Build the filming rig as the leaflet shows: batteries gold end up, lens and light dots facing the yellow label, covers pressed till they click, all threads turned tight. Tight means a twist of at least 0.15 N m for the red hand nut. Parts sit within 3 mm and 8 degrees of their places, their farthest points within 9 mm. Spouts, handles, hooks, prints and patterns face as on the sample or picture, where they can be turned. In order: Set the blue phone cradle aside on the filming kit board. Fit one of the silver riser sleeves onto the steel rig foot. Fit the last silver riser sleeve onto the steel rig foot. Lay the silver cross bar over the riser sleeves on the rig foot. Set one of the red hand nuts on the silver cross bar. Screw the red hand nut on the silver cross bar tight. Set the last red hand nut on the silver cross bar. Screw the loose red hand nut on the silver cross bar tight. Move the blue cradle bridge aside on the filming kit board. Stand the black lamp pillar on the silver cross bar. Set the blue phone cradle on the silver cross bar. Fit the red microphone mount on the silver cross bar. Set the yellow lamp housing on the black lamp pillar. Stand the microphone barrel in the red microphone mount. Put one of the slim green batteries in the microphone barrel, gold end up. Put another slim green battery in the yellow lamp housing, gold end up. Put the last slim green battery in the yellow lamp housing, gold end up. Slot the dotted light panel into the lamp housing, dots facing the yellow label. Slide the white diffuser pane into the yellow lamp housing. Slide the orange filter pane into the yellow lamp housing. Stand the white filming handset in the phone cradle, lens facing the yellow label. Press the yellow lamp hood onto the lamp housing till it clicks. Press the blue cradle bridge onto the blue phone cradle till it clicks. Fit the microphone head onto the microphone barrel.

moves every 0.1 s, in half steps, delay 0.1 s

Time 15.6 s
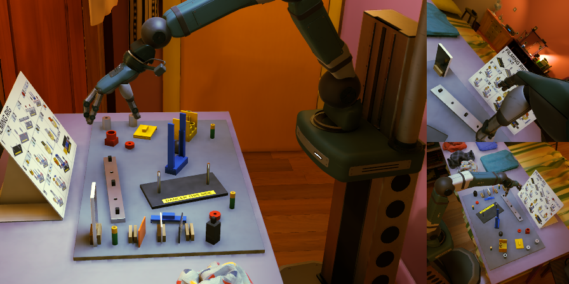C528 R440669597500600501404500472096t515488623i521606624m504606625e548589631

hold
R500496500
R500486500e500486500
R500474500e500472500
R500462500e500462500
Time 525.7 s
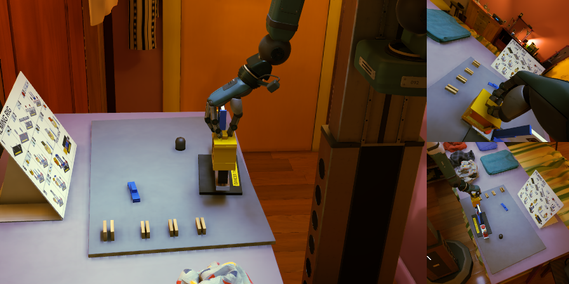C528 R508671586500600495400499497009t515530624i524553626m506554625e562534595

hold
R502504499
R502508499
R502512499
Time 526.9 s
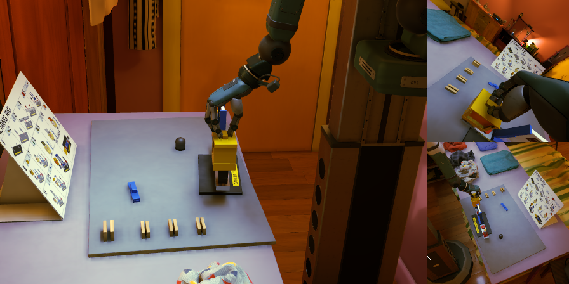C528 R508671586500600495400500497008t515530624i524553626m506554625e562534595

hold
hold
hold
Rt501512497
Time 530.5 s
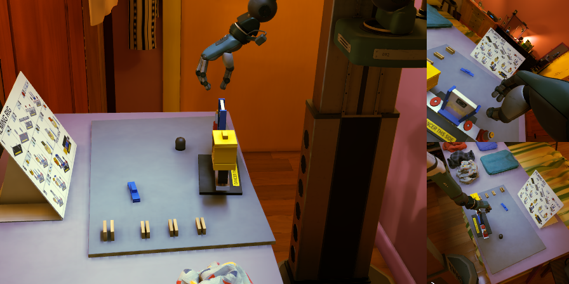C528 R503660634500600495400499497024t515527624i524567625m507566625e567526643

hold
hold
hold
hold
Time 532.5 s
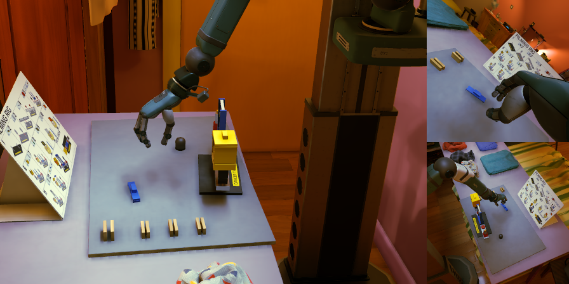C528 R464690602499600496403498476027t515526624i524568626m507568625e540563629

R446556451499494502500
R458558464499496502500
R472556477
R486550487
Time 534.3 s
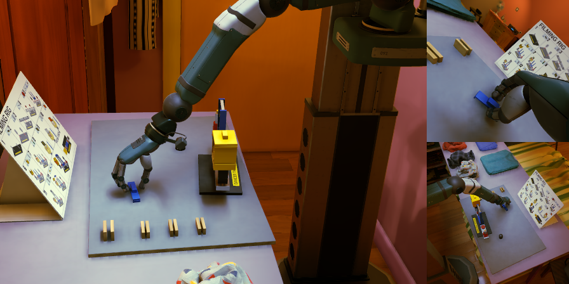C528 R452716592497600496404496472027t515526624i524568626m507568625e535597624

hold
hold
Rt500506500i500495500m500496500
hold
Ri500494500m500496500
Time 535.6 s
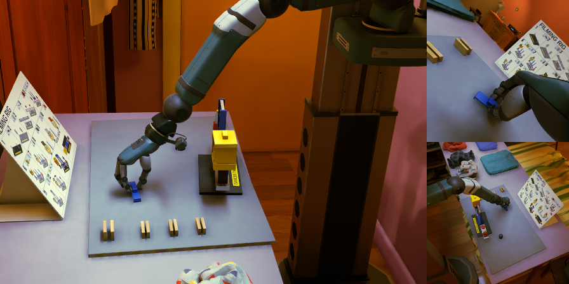C528 R452716592497600496404496472011t515532624i524558626m507559625e535598624

Rt501514496i498493498m499495498
hold
Ri498492497
hold
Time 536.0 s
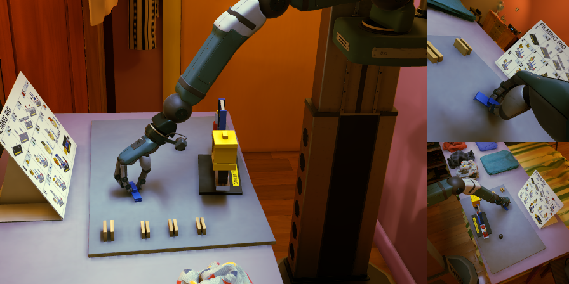C528 R452716592497600496404496472009t514535624i524557626m506559625e535598624

Rt502512496
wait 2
R500490500
R500480500
R500474500
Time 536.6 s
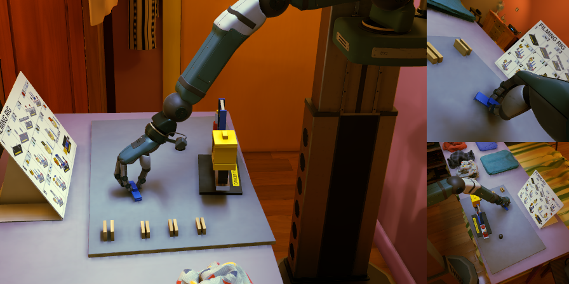C528 R452715592497600496404496472009t514534624i523557626m506559625e535597624

R500478500
R500486500
hold
hold
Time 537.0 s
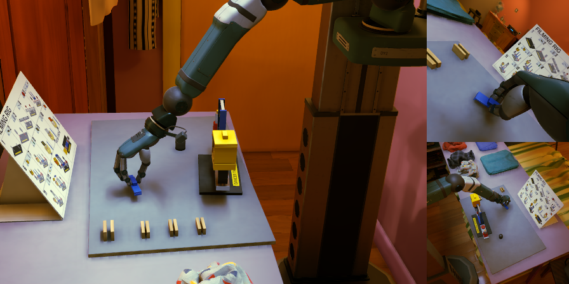C528 R452711592497600496404496472009t514534624i523557626m506559625e535593624

hold
hold
B502500500
B512500500
B528500500
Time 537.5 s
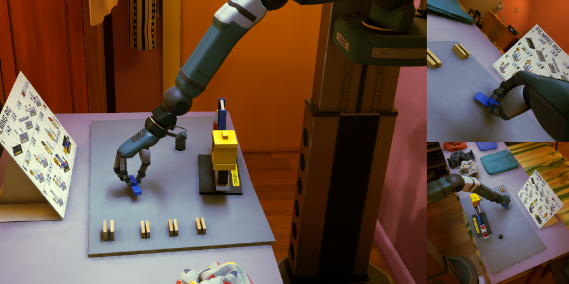C528 R452711591497600496404496472009t514534624i523557626m506559625e535593624

B542500500
R502502493502500499500 B548500500
B545500500
B533500500
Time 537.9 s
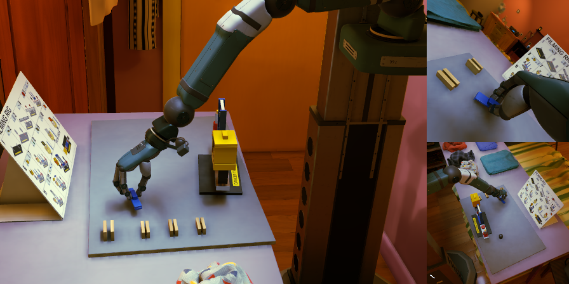C528 R454711573497600496404496472009t514534624i523557626m506559625e536593608

B516500500
R499498504
hold
hold
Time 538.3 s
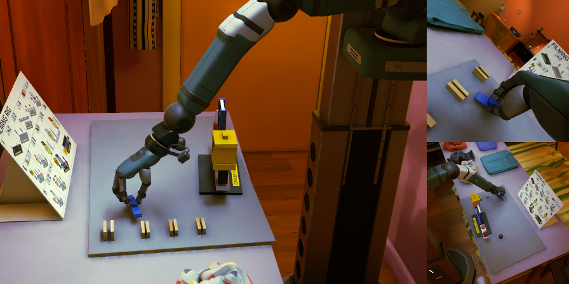C528 R454711567497600496404496472009t514534624i523557626m506559625e537593599

hold
hold
Rt503512497
hold
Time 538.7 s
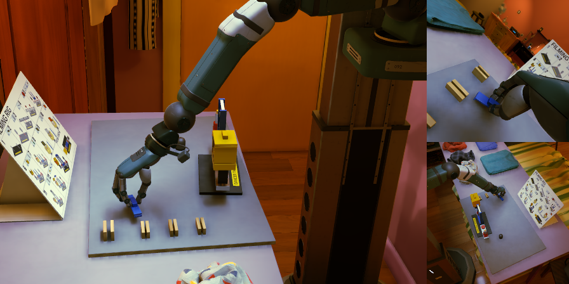C528 R454711567497600496404496472009t514534624i523557626m506559625e537593600

hold
hold
R501482502
R504462505
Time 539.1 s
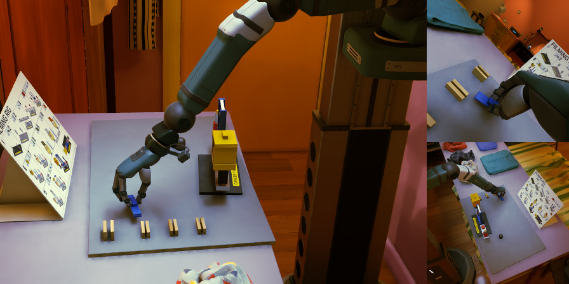C528 R455711567497600496404496472009t515534625i523557626m506559625e537593600

R514442513500502500500
R526432524
R541430540500504500500
R555434553500508500500
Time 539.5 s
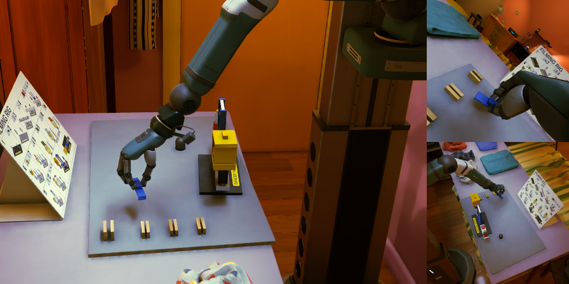C528 R458698571497600496404496473009t515534625i523557626m506559625e538580601

R564438561498510499500
R567440564499510498500
R567442564499508498500
R567442566499510498500
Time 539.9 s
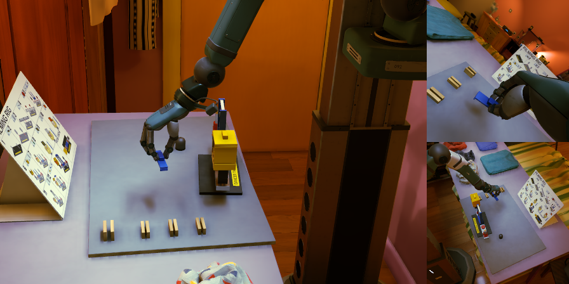C528 R472685584496600495402495479009t515534625i523557626m506559625e543560606

R567442566499510498500
R565442566500510500500
R565442564500512500500
R565444564499512498500
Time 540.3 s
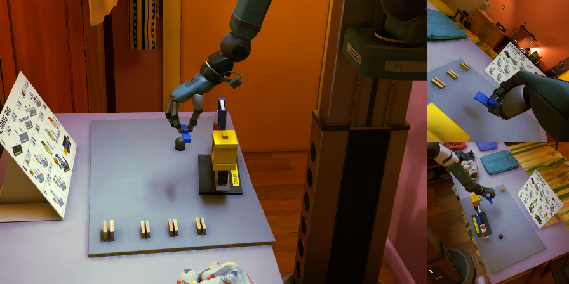C528 R486672597495600495401495487009t515534625i523557626m506559625e552543614

R565444564499512498500
R565444564499514498500
R559448560499514498500
R551458552500512500500
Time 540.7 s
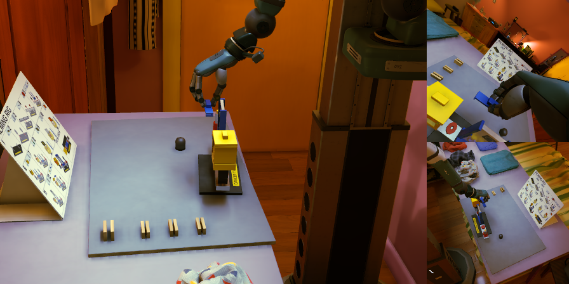C528 R500660610495600494400495497009t515534625i523557626m506559625e564530621

R540480543500510500500
R529502533500508500500
R516518520
R507522508
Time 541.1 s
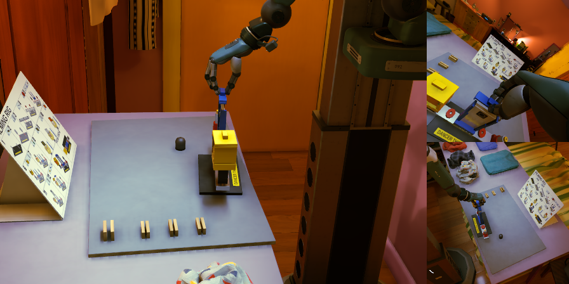C528 R508657618494600494400495504009t515534625i523557626m506559625e572524625

R501514504
R501506502
R500500500499500498500
R500500500
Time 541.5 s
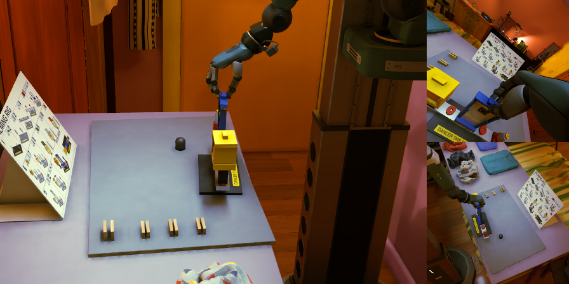C528 R509660619495600495400495504009t515534625i523557626m506559625e569526625

R498500501500500500500
hold
hold
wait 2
R500502500502498499500
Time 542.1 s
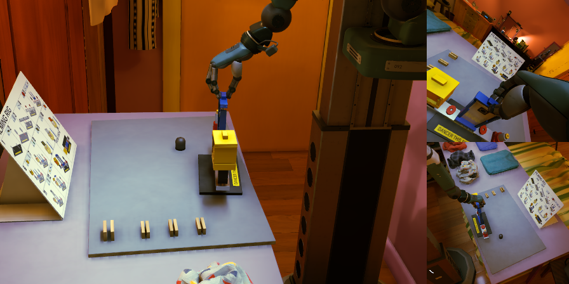C528 R509660619495600495400495504009t515534625i523557626m506559625e569526625

R500504500501498498500
R498506499501498498500
R499508498
R500510500
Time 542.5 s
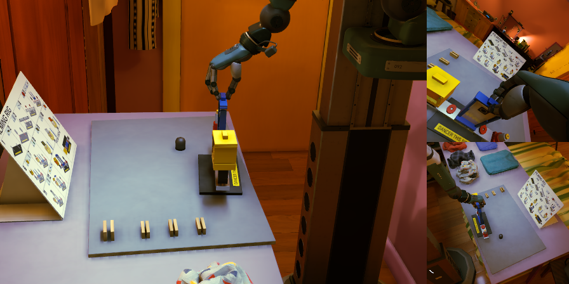C528 R508661619496600496400496502009t515534625i523557626m506559625e568526625

R500510500
R500510500t501513496i499492497
hold
R500502500
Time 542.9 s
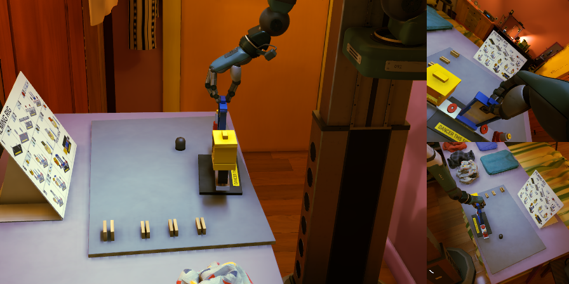C528 R508663619496600496400497502009t515534625i524557626m506559625e566528625

hold
hold
R500506500t502516495i498490497m500495498
R500508500m500494498
R502512499
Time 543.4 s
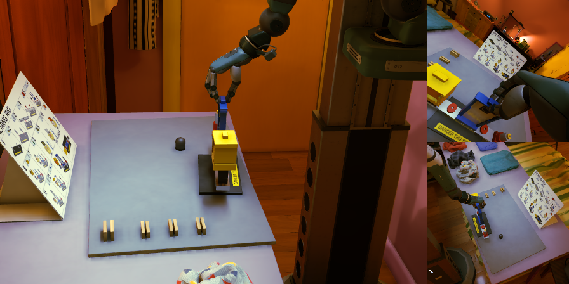C528 R508663619496600496400496502008t514534625i524557626m506559625e566528625

R502516499
R502518499
R502522499
hold
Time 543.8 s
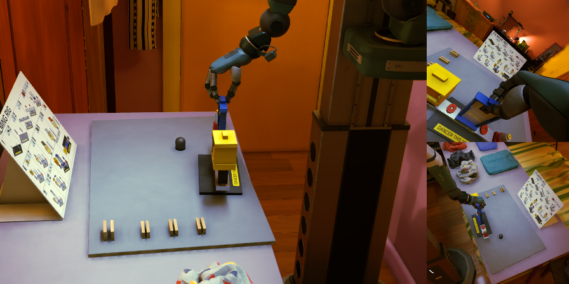C528 R508663619495600496400496502008t515534625i524556626m506559624e566528625

hold
hold
R502518499
R502508499
R502500499
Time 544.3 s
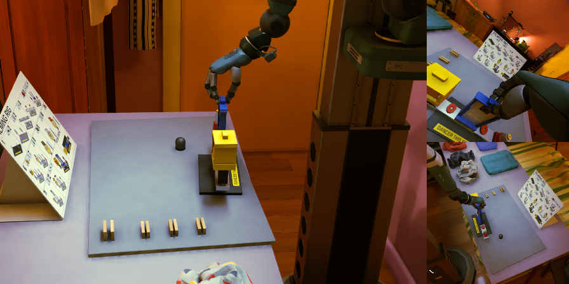C528 R508664619496600496400496502008t515534625i524556626m506559624e565529625

R502500499
R502500499
hold
hold
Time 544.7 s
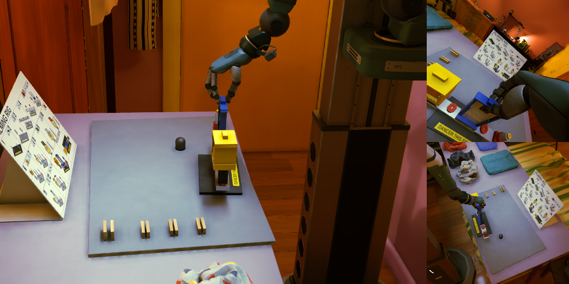C528 R508663619496600496400496502008t515534625i524557626m506559625e566528625

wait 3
Rt502514495i498492497
Rt501506498i499497499m500498499
Rt500499500i500501500m500501500
Rt500497500i500503500m500503500
Rt500495500i500505500m500505500
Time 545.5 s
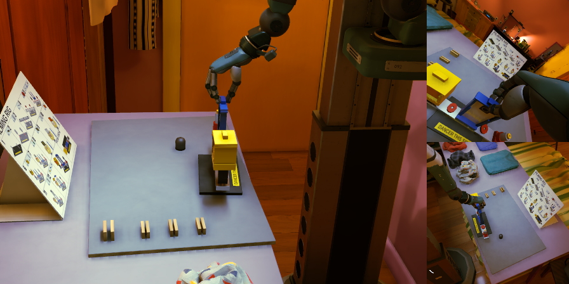C528 R508663619496600496400496502010t515533625i524557626m506559625e566528625

Rt500492500i500510499m500509500
Rt500495500i500508499m500505500
Ri500505500
R500498500t501500500i500501500
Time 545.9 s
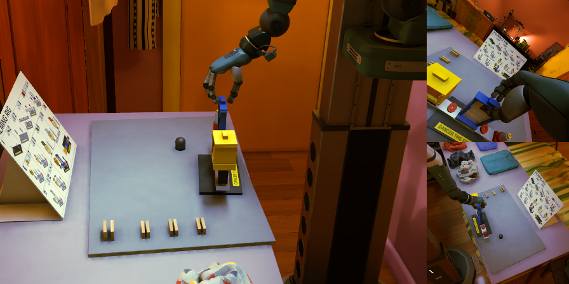C528 R508663619496600496400497502025t514527625i524566625m506567625e566528625

hold
R500498500
R500486500t500501500
R500472500
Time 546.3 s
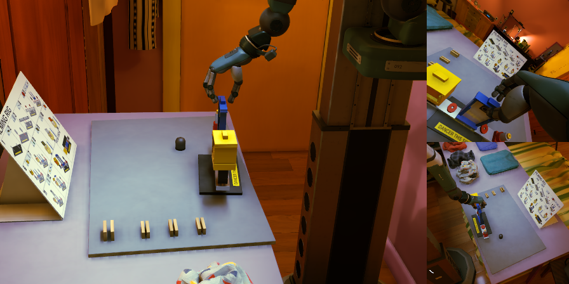C528 R508663619496600496400497502025t515527625i524567625m506567625e566528625

R502462499
R502460499
R500472500
hold
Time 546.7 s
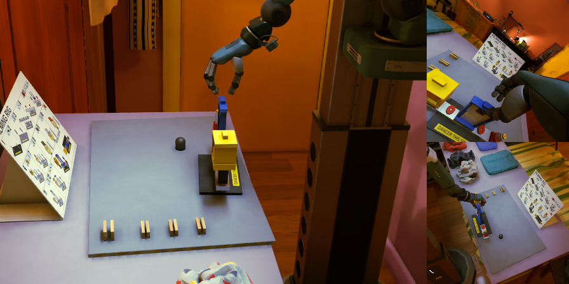C528 R509656619496600496400496502024t515527625i524567625m506567625e573523625

hold
hold
hold
B493500500
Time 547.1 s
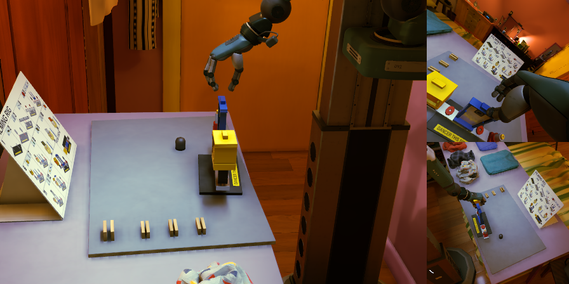C528 R508655619496600496400497502024t515527625i524567625m506567625e574522625

B480500500
B465500500
B453500500
B446500500
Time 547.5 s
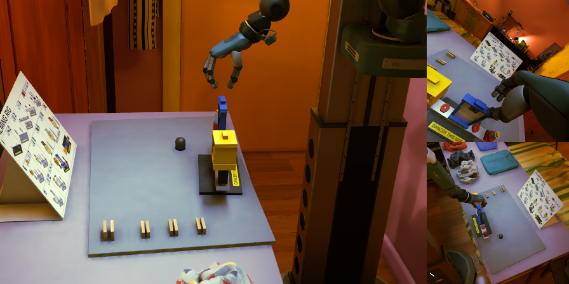C528 R508655626496600496400497502024t515527625i524567625m506567625e574522633

B445500500
B449500500
B458500500
B472500500
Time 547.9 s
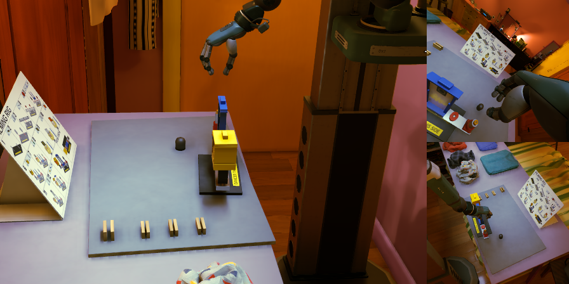C528 R505655649496600496400497502024t515527625i524567625m506567625e571522656

hold
R500500494
hold
hold
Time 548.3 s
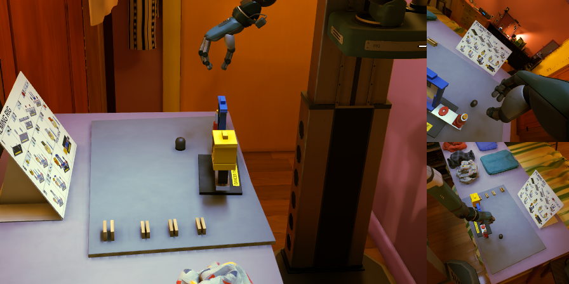C528 R505655656496600495400497502024t515527625i524567625m506567625e570522663

hold
hold
hold
R493512498t500494500i500505500m500506500
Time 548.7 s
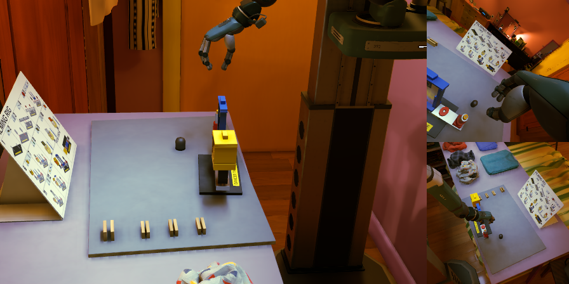C528 R505654656496600496400497502024t515527625i524567625m506567625e570522663

R484528503t500490500i500510500m500510500
R475546501502498499500
R470560498
R464574498501498498500
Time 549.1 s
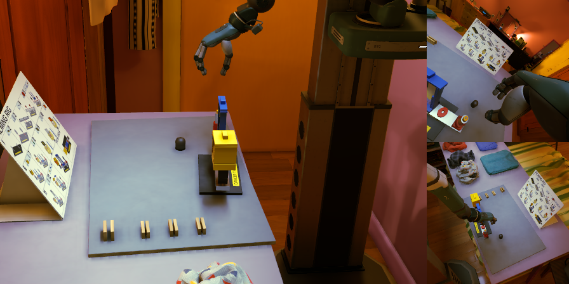C528 R501660656497600496400497502040t515520625i524575625m506575625e564527662

R458584500501498498500
R456590500502498499500
R458590500502496499500
R459586502502496499500
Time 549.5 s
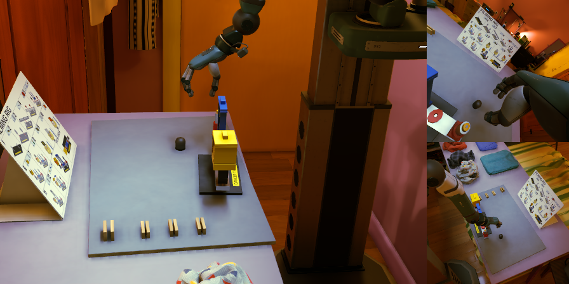C528 R493678656499600497400499500044t515518625i524577625m506577625e548541662

R461582501502498499500
R465574500502498499500
R469566501
R473554502502498499500
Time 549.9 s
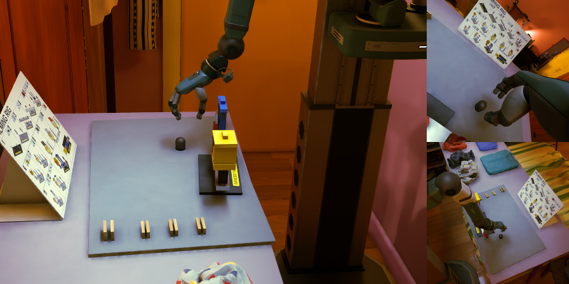C528 R485695656500600499400500498044t515518625i524577625m506577625e538558662

R479542500
R487532500
R494522500
R496512501
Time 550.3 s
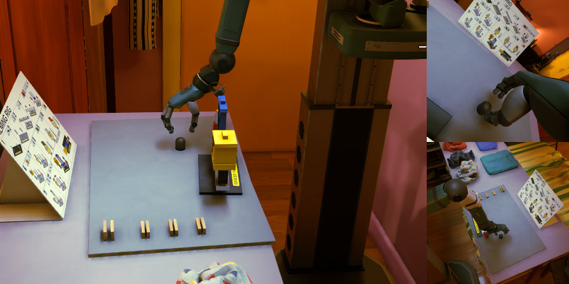C528 R480705656501600500400501497044t515518625i524577625m506577625e534568662

R498504501
hold
hold
hold
R500512500
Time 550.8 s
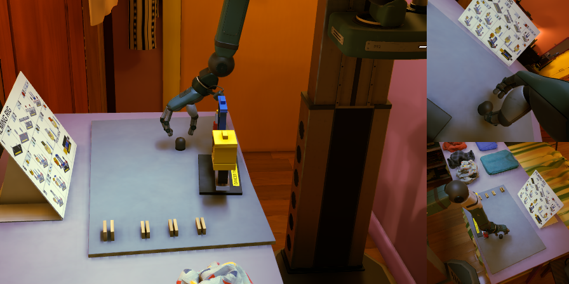C528 R480707656500600500400500497044t515518625i524577625m506577625e533570662

R501526502
R501536502
R501536502501500502500
R500528500
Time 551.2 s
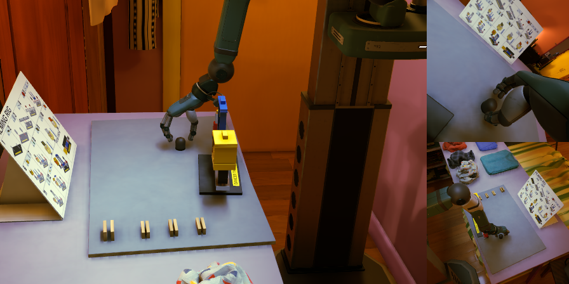C528 R479713656500600500400500497044t515518625i524577625m506577625e532574662

R500520500
R500512500
hold
hold
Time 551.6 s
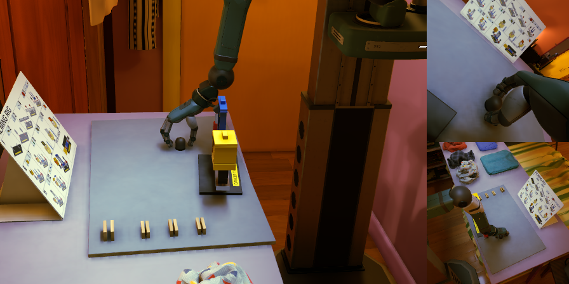C528 R479717656499600500400499497044t515518625i524577625m506577625e531579662

hold
Rt500507500i500495500m500495500
hold
Ri500495500m500495500
Rt500505500i500495500m500495500
Rt500505500i500495500m500495500
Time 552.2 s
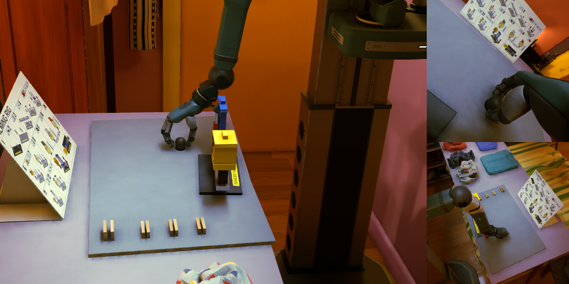C528 R479716657499600500400499497033t515524625i524572625m506572625e531579662

Ri500495500m500495500
Rt500505500i500495500m500495500
Rt500501500i499499500m500499500
Rt501507498i499498499m500498499
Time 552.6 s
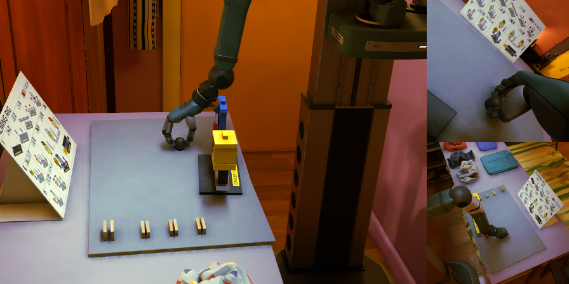C528 R479716657499600500400499497025t515527625i524567626m506567625e531579662

Rt501512496i499496498m500496498
Rt501514496i499494498m500495498
hold
Ri499493499m500494498
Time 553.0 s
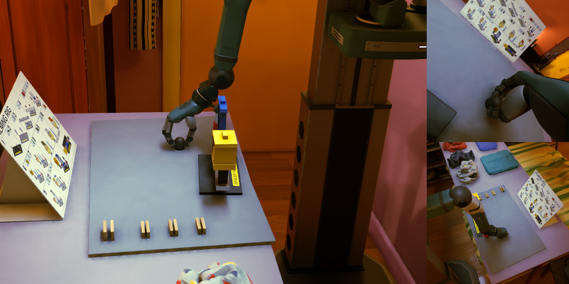C528 R479716657499600500400499497023t515529624i524567625m507567625e531579662

hold
hold
R500480500
R500458500
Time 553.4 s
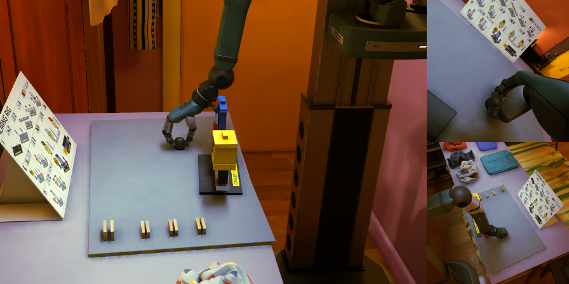C528 R479716657499600500400499497023t515529624i524567625m507567625e531579662

R500436500
R504418499
R512404497
R526398495499498498500
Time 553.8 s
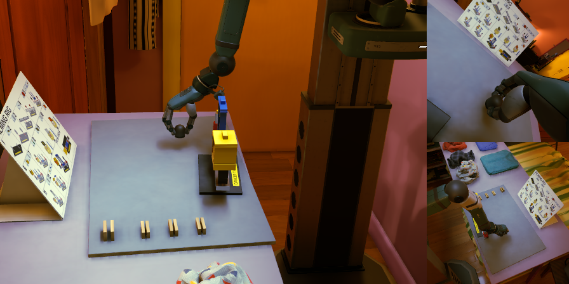C528 R480704656499600500400499497023t515529624i524567625m507567625e534567662

R550408492
R572424489500496500500
R580448487500496500500
R580466487500496500500
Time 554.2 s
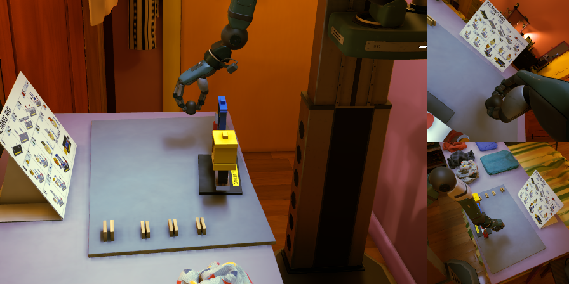C528 R490684655499600500400499496023t515529624i524567625m507567625e544547661

R569478488499496498500
R555484490499496498500
R538496493
R522508496
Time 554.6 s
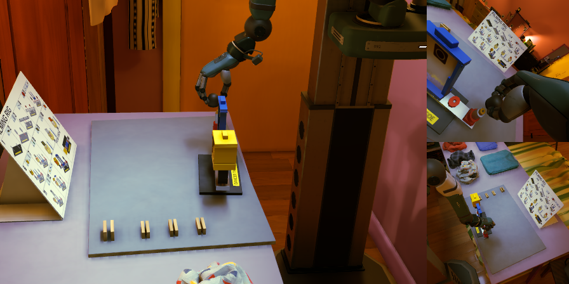C528 R504678653499600500400499493023t515529624i524567625m507567625e550539660

hold
hold
hold
hold
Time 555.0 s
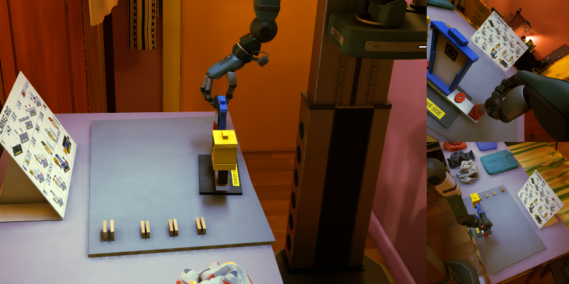C528 R507679652499600500400499492023t515529624i524567625m507567625e550540659

hold
hold
R502504499500498500500
R502506499
R502506499501498502500
